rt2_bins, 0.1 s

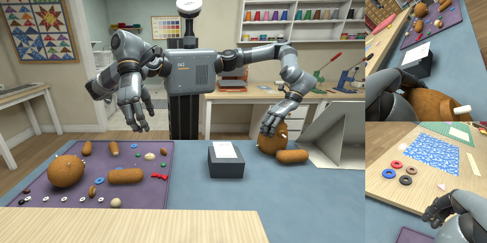R 585 -280 262, -3 30 -95, 91 -38 -15, 63, tips 17 7 123, 27 86 125, 6 87 125, -13 40 66. L 491 256 112, -2 0 -100, -25 97 1, 95, tips 12 8 123, 29 -102 124, 6 -105 125, -17 -100 122. Base. Camera 1068 -289 469, -88 21 -42, 24 97 -2

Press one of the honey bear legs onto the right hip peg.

0 121 116 112 116 125 139 88 128 128 128 128 128 128 128 128 128 128 128 128 128 126 128 128 128 153 41 128 128 128 128 128 128 128 128 128 128 128 128 128 128 128
